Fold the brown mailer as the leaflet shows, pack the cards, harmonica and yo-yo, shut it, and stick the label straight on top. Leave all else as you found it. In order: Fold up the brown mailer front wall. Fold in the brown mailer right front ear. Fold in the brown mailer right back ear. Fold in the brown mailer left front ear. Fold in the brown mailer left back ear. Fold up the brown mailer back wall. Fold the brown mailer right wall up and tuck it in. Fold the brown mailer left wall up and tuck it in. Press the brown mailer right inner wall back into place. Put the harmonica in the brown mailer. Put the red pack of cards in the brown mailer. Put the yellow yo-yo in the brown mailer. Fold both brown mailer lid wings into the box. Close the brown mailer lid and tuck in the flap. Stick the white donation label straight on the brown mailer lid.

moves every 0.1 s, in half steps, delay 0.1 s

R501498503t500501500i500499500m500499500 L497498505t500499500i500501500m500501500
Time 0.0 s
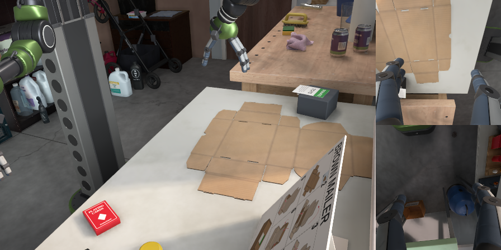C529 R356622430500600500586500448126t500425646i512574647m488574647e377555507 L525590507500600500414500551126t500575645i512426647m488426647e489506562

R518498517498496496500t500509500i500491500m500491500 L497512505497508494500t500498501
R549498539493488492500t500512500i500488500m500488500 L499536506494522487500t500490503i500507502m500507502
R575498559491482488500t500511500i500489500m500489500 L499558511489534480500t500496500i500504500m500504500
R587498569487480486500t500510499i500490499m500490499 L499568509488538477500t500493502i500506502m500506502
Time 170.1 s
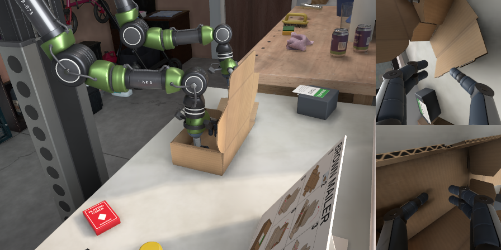C529 R508643476530585543548448571039t500472645i512528646m488528646e416570472 L539626536524563426482578561044t500531646i512471646m488471646e443575575

L471416443477528498500
L465418433475528496500t500506499i500495500m500495500
L461426423475528496500t500505499
L458438416475526496500t500506499i500494500m500495500
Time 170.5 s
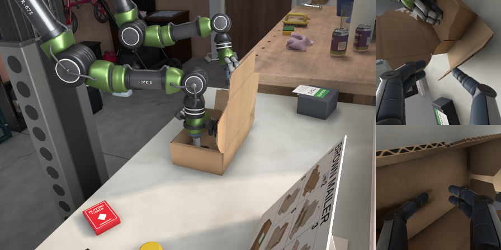C529 R508643476530585543548448570039t500472645i512528646m488528646e416570472 L533612525513552416493585552054t500537645i512466646m488466646e442575574

L458454416476526499500t500505500
L467472435477524500500t500507500i500494500m500494500
L487488488480522500500
L509502542484520501500t500507500i500495500m500494500
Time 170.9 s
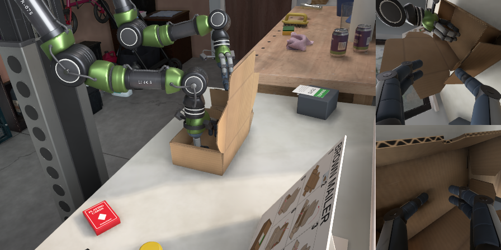C529 R508643476530585543548447570039t500472645i512528646m488528646e416570472 L527606514500541409501591541067t500544645i512460646m488460646e442575574

L528518582490518500500
L540534596496516499500t500507500i500494500m500495500
L546552595500514500500t500505501m500496500
L545568587502512501500t500506501i500494500m500495500
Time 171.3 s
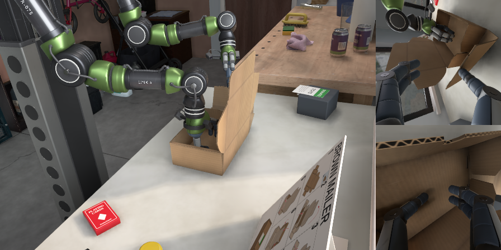C529 R508643476530585543548448570039t500472645i512528646m488528646e416570472 L532610529491536407505593536080t500552645i512455646m488455646e450573576

L541582576502512501500m500496500
L533590563502512501500i500495500m500494500
L523590542503512500500t500499500i500496500
L513580522503510500500t500498500
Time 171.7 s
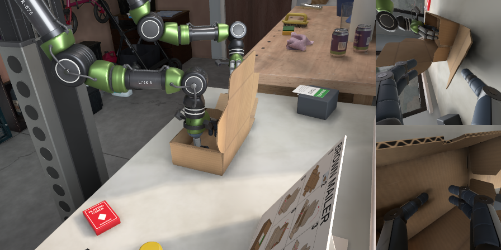C529 R508643476530585543548448570039t500472645i512528646m488528646e416570472 L538625541484536408507593535089t500555646i512449646m488449647e462569579

L504552508
hold
hold
hold
